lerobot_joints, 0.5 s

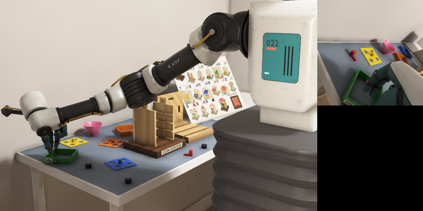R joints 7 56 63 19 -106 122, 213 -730 60, -13 -8 -99, -82 -55 15, 17, tips 15 31 124, 24 63 125, 6 62 125, -10 40 66, -22 39 60. Torso joints 343. Base. Camera 921 359 516, -73 -63 -24, -65 76 -1
{"j1.pos": 7.3, "j2.pos": 56.2, "j3.pos": 62.8, "j4.pos": 19.0, "j5.pos": -106.0, "j6.pos": 121.6, "grip.pos": 17, "thumb_x.pos": 14.7, "thumb_y.pos": 30.8, "thumb_z.pos": 124.3, "index_x.pos": 24.1, "index_y.pos": 62.7, "index_z.pos": 125.3, "middle_x.pos": 6.2, "middle_y.pos": 62.4, "middle_z.pos": 125.1, "ring_x.pos": -9.9, "ring_y.pos": 40.1, "ring_z.pos": 66.0, "little_x.pos": -21.6, "little_y.pos": 38.9, "little_z.pos": 59.6, "t1.pos": 342.7, "forward.pos": 0.0, "left.pos": 0.0, "turn_left.pos": 0.0}

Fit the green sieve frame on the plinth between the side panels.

{"j1.pos": 11.7, "j2.pos": 51.2, "j3.pos": 54.6, "j4.pos": 12.4, "j5.pos": -100.8, "j6.pos": 119.6, "grip.pos": 18, "thumb_x.pos": 14.6, "thumb_y.pos": 30.7, "thumb_z.pos": 124.5, "index_x.pos": 24.1, "index_y.pos": 62.8, "index_z.pos": 125.4, "middle_x.pos": 6.1, "middle_y.pos": 62.6, "middle_z.pos": 125.2, "ring_x.pos": -9.9, "ring_y.pos": 40.1, "ring_z.pos": 66.1, "little_x.pos": -20.7, "little_y.pos": 38.9, "little_z.pos": 59.4, "t1.pos": 342.7, "forward.pos": -0.1, "left.pos": 0.0, "turn_left.pos": 0.0}
